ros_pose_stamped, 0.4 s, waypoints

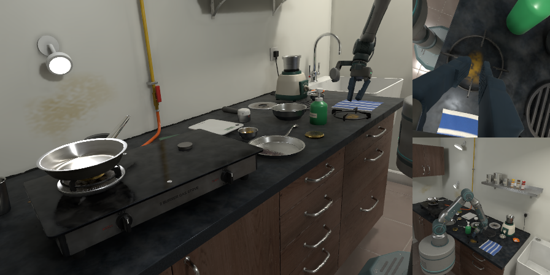R 422 -125 85, -3 48 -88, 100 6 -1, 19. Base. Camera -149 1324 435, 70 -63 -32, -69 -72 -9
pose: {position: {x: 0.4216, y: -0.1255, z: 0.0850}, orientation: {x: -0.667, y: -0.703, z: -0.168, w: 0.181}}
gripper: {position: 0.0195}
base: {forward: 0.0000, left: 0.0000, turn_left: 0.000}

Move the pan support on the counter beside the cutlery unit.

pose: {position: {x: 0.4125, y: -0.0509, z: 0.0191}, orientation: {x: -0.667, y: -0.704, z: -0.168, w: 0.181}}
base: {forward: 0.0000, left: -0.0002, turn_left: 0.000}
